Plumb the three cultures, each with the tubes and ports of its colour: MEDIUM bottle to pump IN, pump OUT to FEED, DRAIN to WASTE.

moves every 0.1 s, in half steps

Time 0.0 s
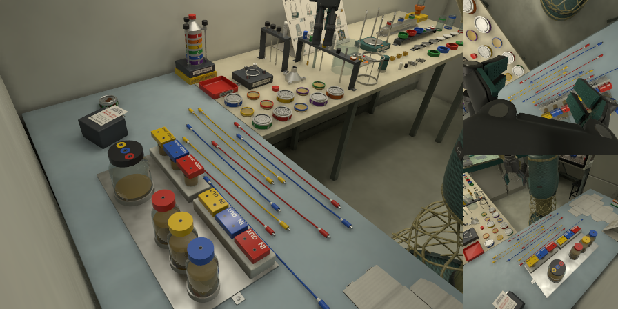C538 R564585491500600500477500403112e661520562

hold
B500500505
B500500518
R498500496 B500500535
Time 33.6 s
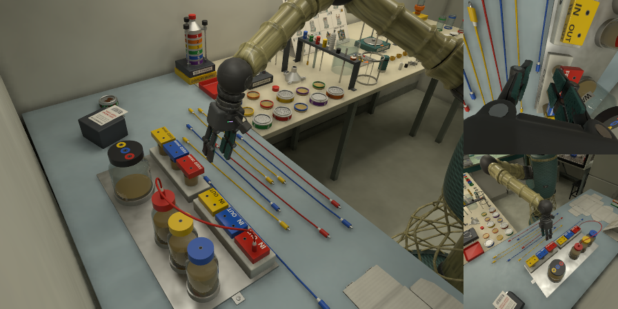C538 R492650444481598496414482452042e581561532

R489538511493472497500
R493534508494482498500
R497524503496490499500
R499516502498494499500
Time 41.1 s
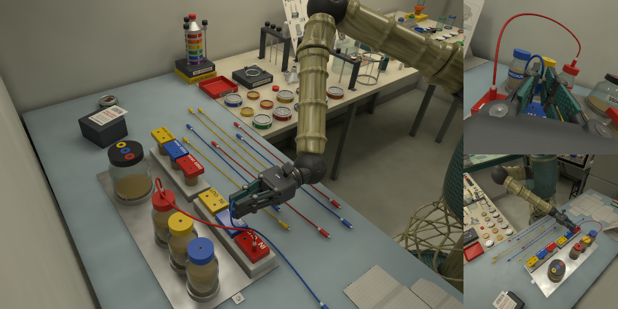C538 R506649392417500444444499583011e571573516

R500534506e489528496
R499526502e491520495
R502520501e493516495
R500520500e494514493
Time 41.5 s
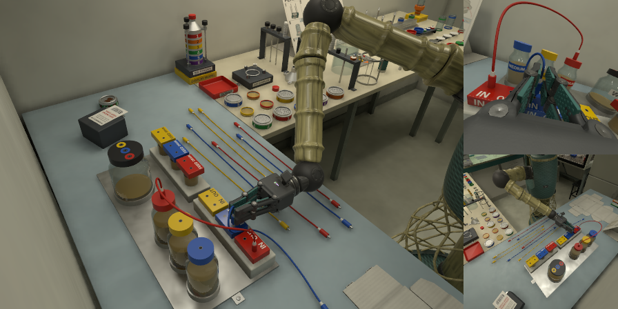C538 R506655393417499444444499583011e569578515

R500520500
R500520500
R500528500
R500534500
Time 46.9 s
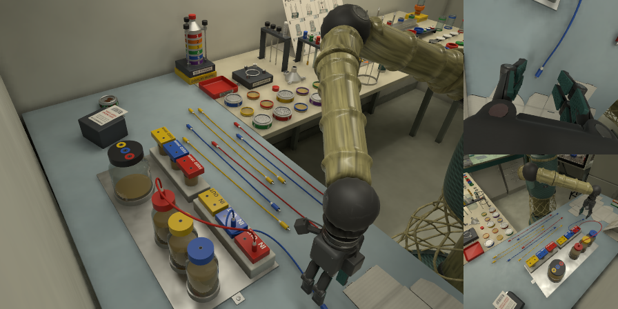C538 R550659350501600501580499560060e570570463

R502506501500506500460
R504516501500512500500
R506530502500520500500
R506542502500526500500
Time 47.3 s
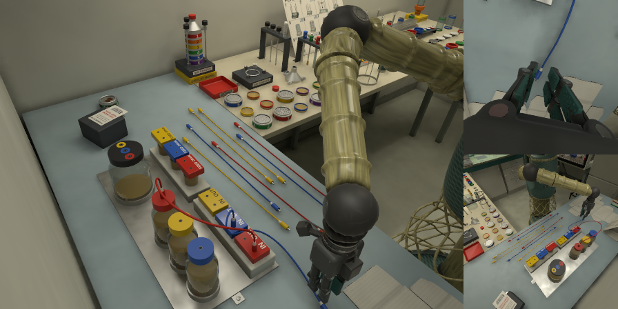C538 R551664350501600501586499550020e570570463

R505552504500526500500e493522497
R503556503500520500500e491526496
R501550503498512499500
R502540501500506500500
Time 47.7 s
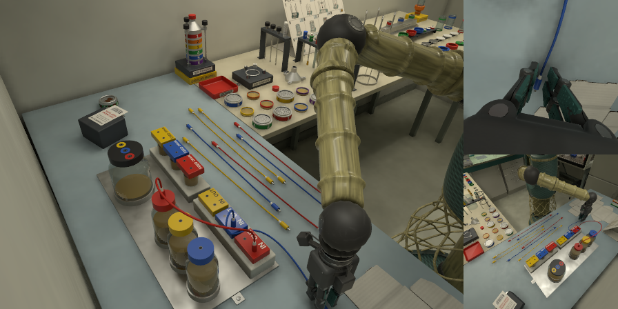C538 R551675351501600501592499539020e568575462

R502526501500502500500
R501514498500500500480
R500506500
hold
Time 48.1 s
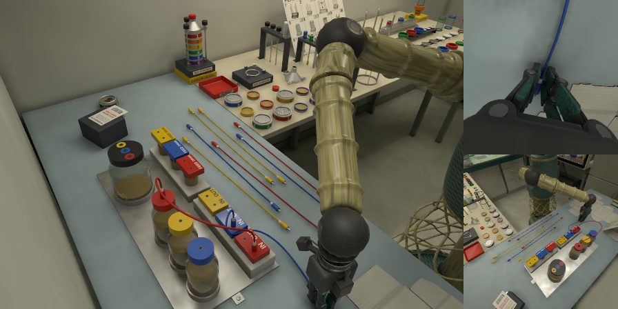C538 R551678350501600501592498539011e568577461

hold
hold
hold
R499490502
R498474506501498503500
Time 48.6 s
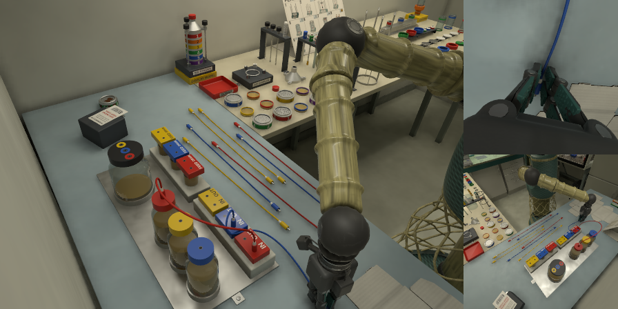C538 R551677351501600501592499539011e568576461

R499452514503490510500
R498432527504482517500
R495416541508474524500
R490406552509468531500
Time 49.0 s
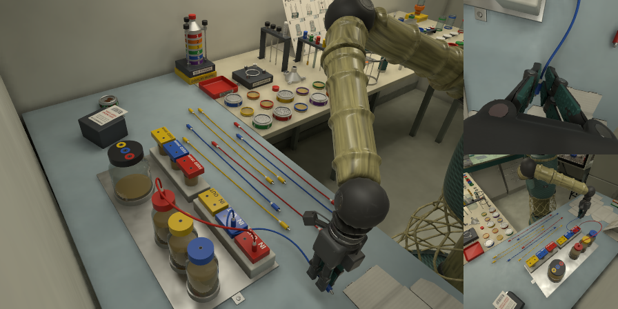C538 R550664356489599503586508550011e572564466

R487402561509464538500
R485404567510460540500
R478408569511460543500
R470412566511462543500
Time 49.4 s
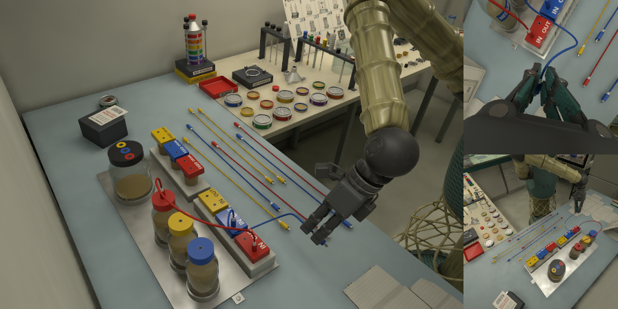C538 R546641372455589501559528576011e583543479

R464412559511464543500e548438570
R456410552509464544500e546448569
R444414540508464546500e541456561
R436420527510464547500
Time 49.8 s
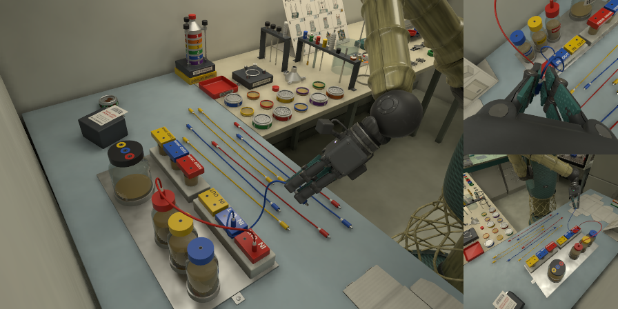C538 R535622382429570490524537590011e593531494

R426432508510464547500
R419444488510466547500
R411458470509466549500
R410476456509466549500
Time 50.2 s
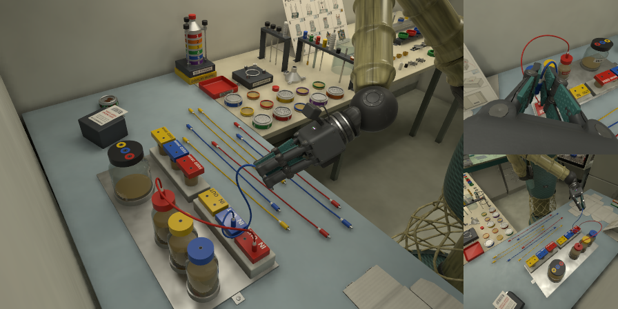C538 R517611379414544474488532594011e594530498

R413496449509466549500
R414510445509466549500
R419526443509468549500
R428542448510470547500
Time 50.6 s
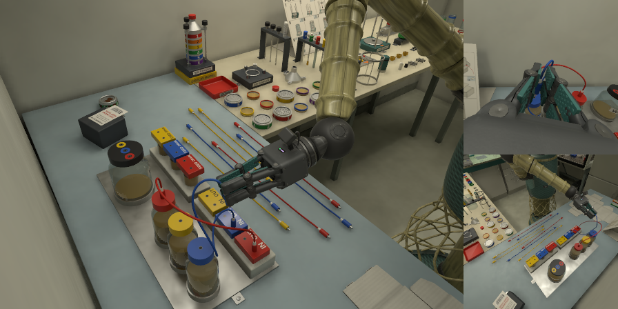C538 R499613367412516455457514589011e583543494

R442552456509474538500e442590484
R453554467507480531500e453582484
R468548477504488519500e465566486
R479542483501492509500e475548488
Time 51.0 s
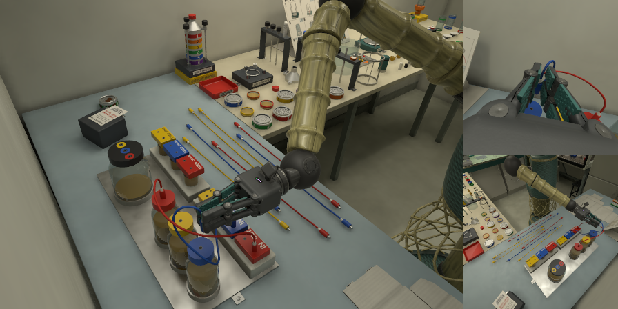C538 R490624361417502444444501583011e573560491

R488528491500496504500
R495516496
R499508497
R501502498
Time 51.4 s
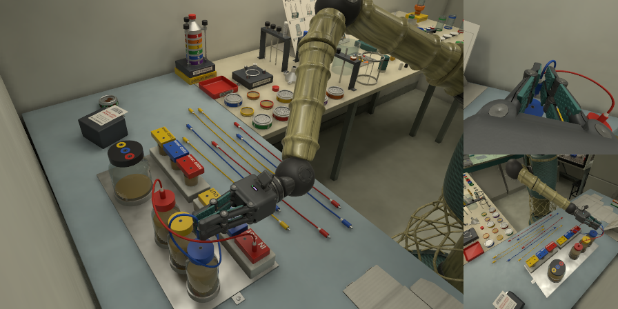C538 R489627360418501443443500582011e571564490

hold
hold
hold
R499514502501502503500
R500528504500502504500
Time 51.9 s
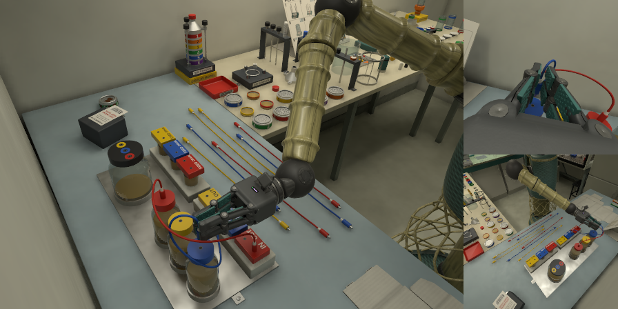C538 R489629360417500444444499583011e570564489

R501532503
R499526502
R500520500
R501520498
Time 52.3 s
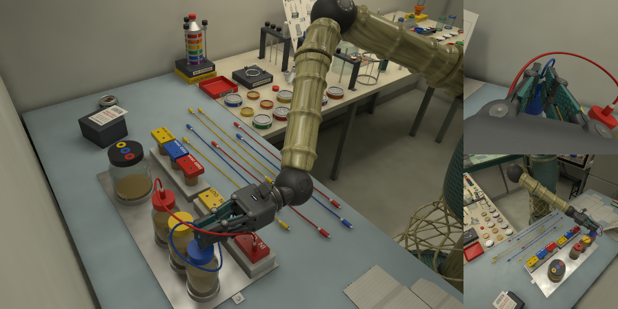C538 R489634361417499444444498583011e568569489

R500520500
R500522500
R500530500503500499500
R501536498e495512490
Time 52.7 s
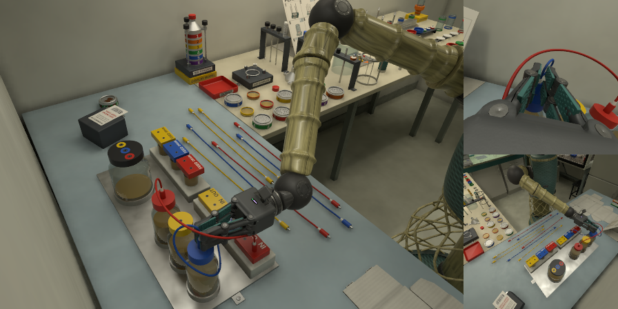C538 R489636361417497444445498583011e567572489

R501540498e497510492
R500536500
R500536500
R500534500
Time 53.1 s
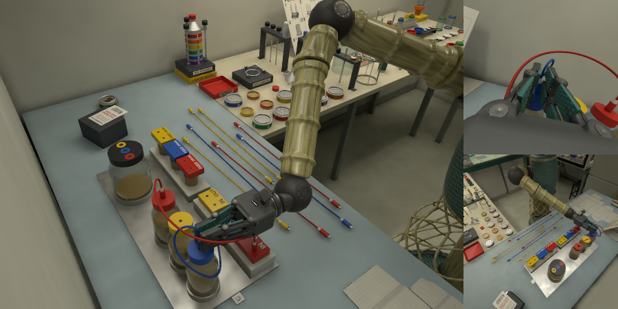C538 R489637361417496445445498583011e567573488

R501524498
R501512498
R501502498
R501496498
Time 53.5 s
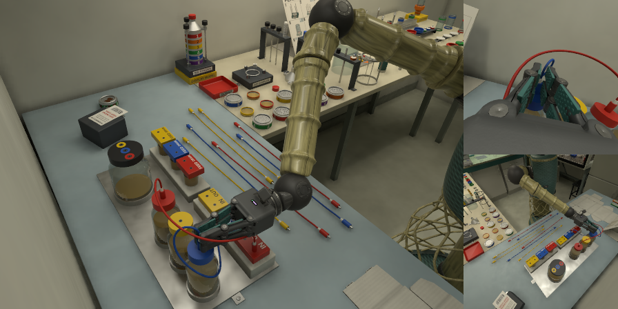C538 R489637361417499444444498583011e568571488

R501494498
hold
hold
R500498500500500500510
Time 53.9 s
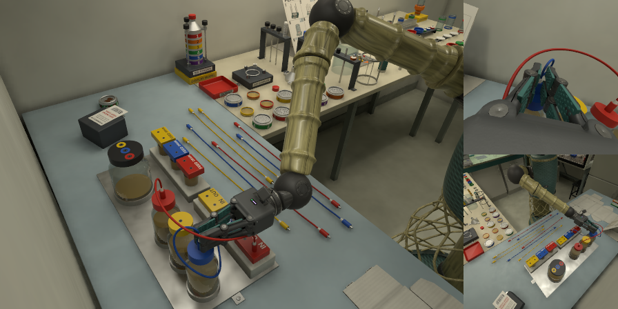C538 R489637361417500444444498583011e568571488

R500500500500500500509
hold
hold
R507498505
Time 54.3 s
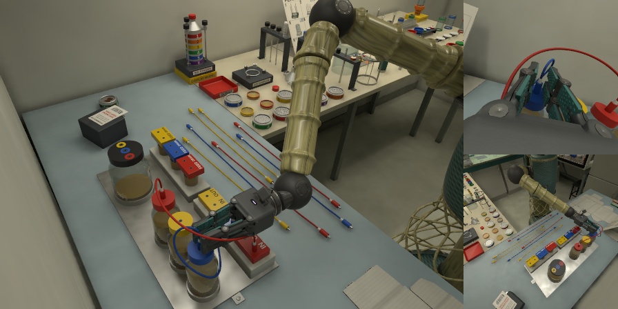C538 R489637361417500444444498583020e568571488

R517490511
R528478517498504495500
R536470523495508490540e519456518
R543458527493512480500e529440520
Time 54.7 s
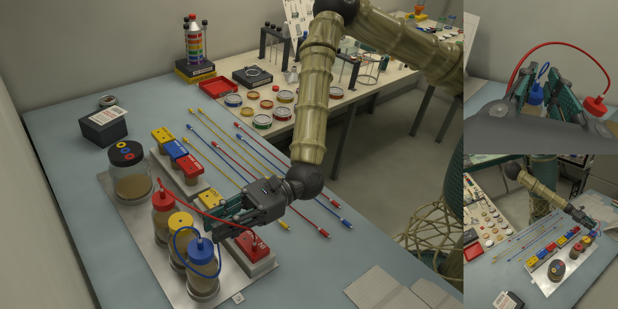C538 R494633364415502447447501585022e570565492

R546448531490518470500
R544444530487522461500
R543446527488526454500
R545450528487528450500
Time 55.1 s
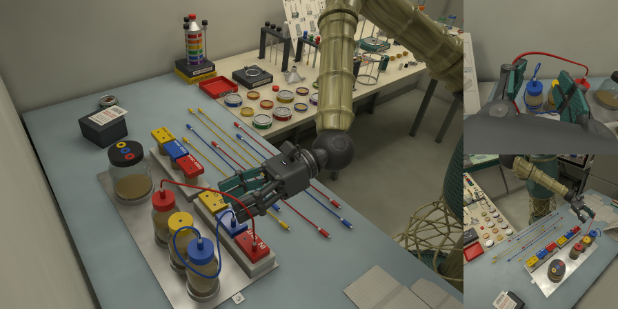C538 R503622371411522459463521591060e579550496

R550454530487528450500
R556458532487528450500
R561464537487528450500e547444523
R567476539487528450500
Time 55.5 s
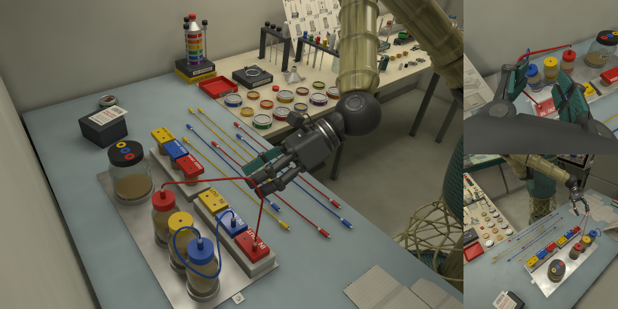C538 R514616379418551475494536593057e589537500

R570488542487528450500
R559514553490528449500
R547534557492528448500
R538548558494528448500
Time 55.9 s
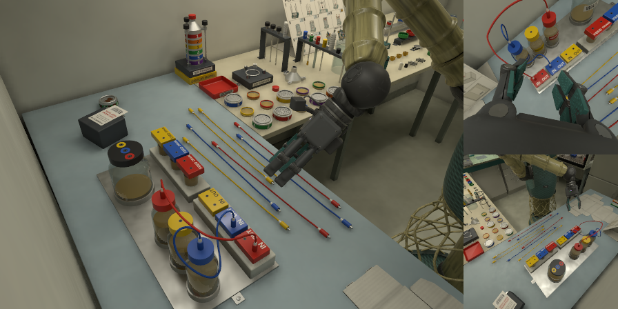C538 R528619391441579487531538587060e592535508

R533558554496530449500
R522570549499532448500
R513578544499532448500
R509584538499530452500
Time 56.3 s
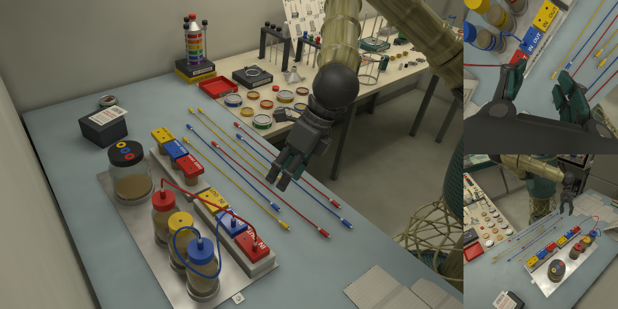C538 R533634402471596496561522576060e586544514

R507586531502530456500
R505584521502528462500
R502580511503522471500
R503566510502516479500
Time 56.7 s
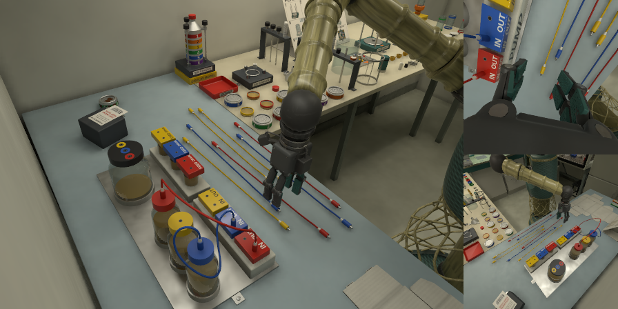C538 R534652406496600500577503563060e578556513

R502550505501510487500
R500532504500506494500
R501520503501504496500
R500510500
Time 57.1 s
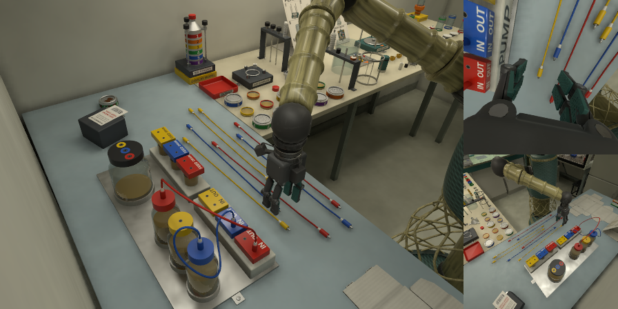C538 R534658407501600501580499560060e575560512

hold
hold
hold
hold
hold
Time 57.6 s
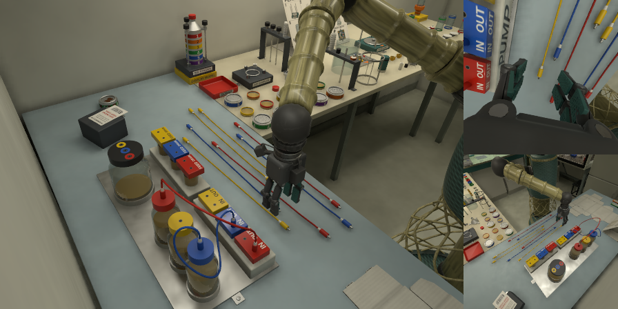C538 R534659407501600501580498560060e575561512

R502516501500498500460e494514504
R503536503500496500500
R503560503500496500500
R503572503500496500500
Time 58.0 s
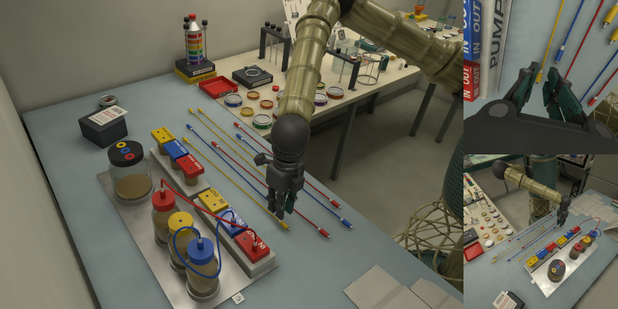C538 R535668407502600501579498562020e573565512

R503566503
R500548500500498500500
R500530500
R500516500500500500480
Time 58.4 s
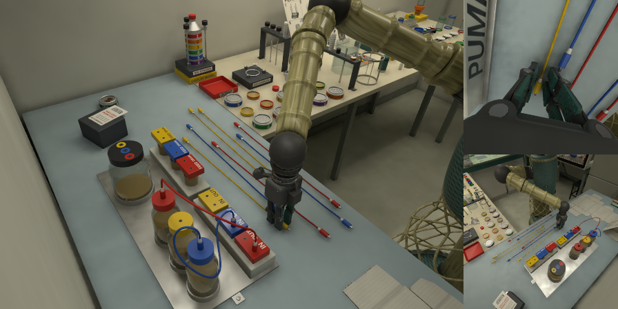C538 R535678408502600501578498563020e571570510

R502506501
hold
hold
hold
hold
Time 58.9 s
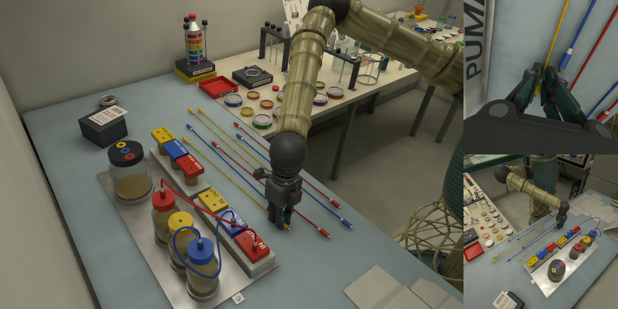C538 R535678408502600501578498562011e571570510

R498492499499498502500
R496478499500496506500
R493462502501492515500
R490450505501488524500
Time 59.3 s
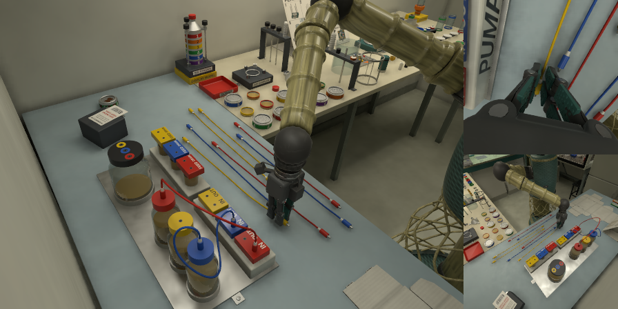C538 R534674408496600501576502565011e572566511

R483444506503482536500
R478442507504476545500e534436507
R475446510506474550500e536438506
R472450513508472552500
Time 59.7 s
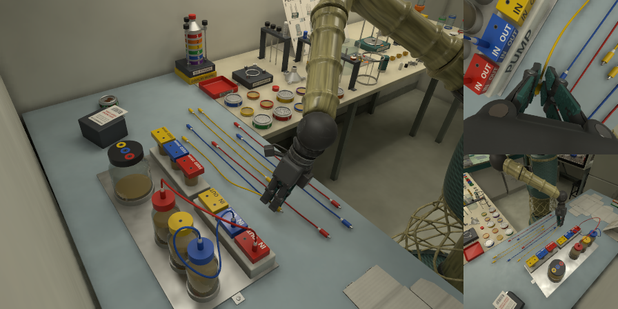C538 R529662410466594501560522577011e579553512

R469454514508470552500
R469454514508470552500
R466458515510470551500
R466458515510470551500
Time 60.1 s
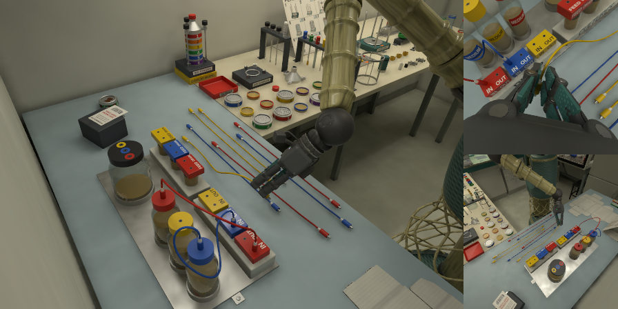C538 R521651413430571493526535590011e586544514

R464460514510470551500
R463462513512468552500
R460466510513466550500
R457470507511466549500
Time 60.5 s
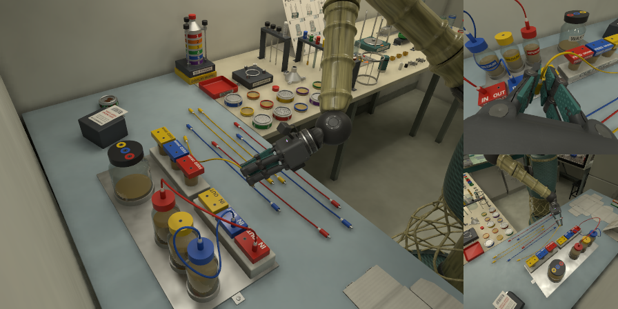C538 R513643416412543478491530595011e587545521

R454478502512466547500
R454486497512466547500
R453498488512464547500
R455508484510464545500
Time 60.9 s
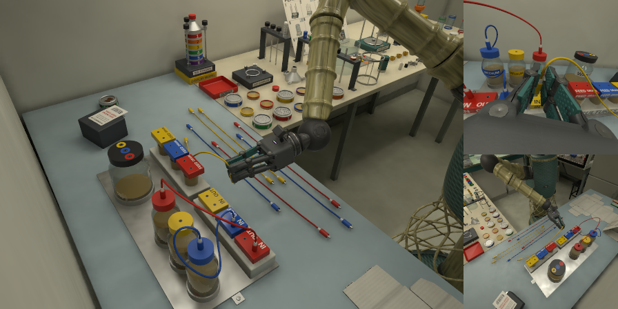C538 R503641414411515457459513590011e583556529

R455518483509470538500e469568518
R462524483506476528500
R470528482504484517500
R478526485503492510500
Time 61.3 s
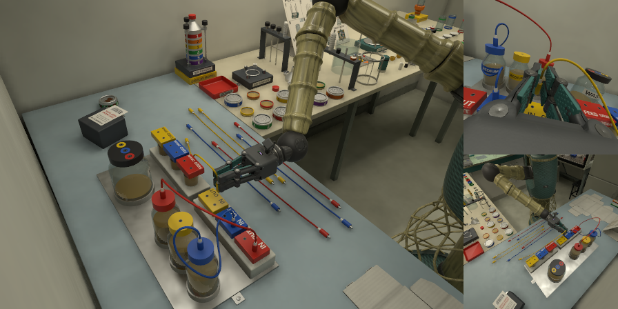C538 R496646410417501444444500583011e577569531

R485518490
R491510495
hold
R500502500
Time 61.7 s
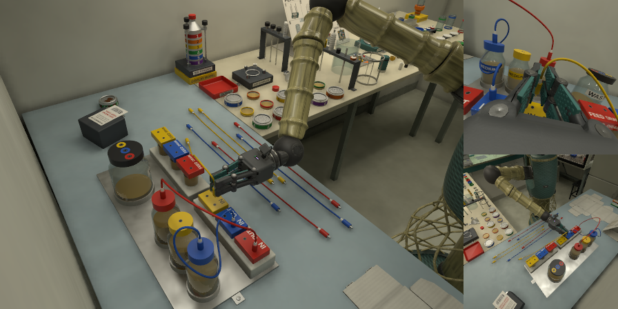C538 R494648409417501444444500583011e575572530

hold
hold
hold
R499514502
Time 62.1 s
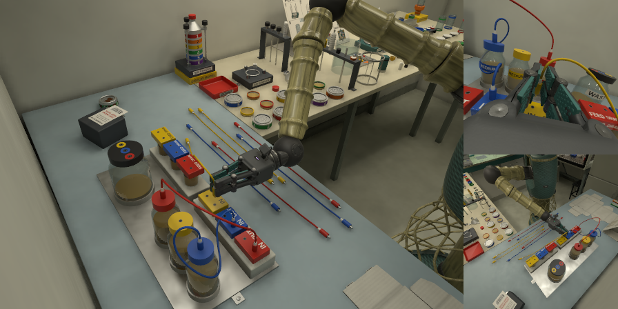C538 R494648409417501444444500583011e575572529

R497530503501500498500
R497534503
R499526502
R502520501e493510491
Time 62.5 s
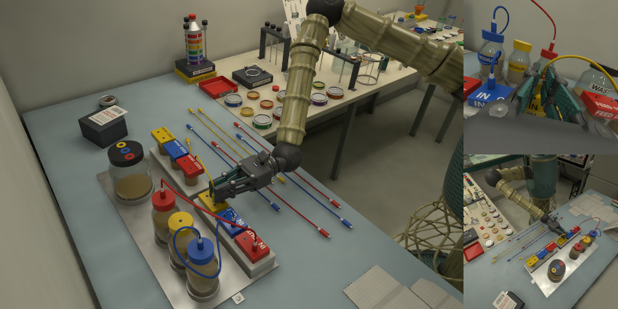C538 R494655410417501444444500583011e573576529

R501518498
R501518498
R502522501
R500530500
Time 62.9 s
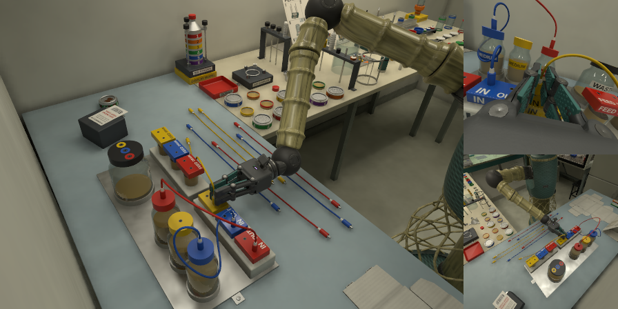C538 R494657410417500444444500583011e572578528

R500536500
R500538500
R500536500
R500534500
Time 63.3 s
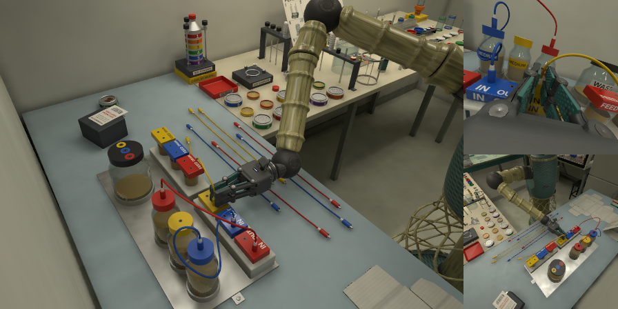C538 R494658410417498444444500583011e571581528

R500532500
R500522500
R501510498
R501502498
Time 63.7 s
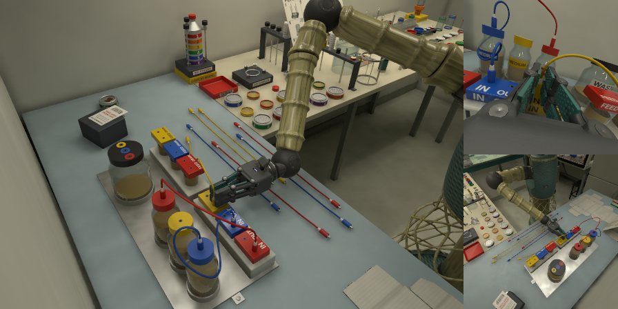C538 R494658410417499444444500583011e572580529

R501496498
R501494498
hold
hold
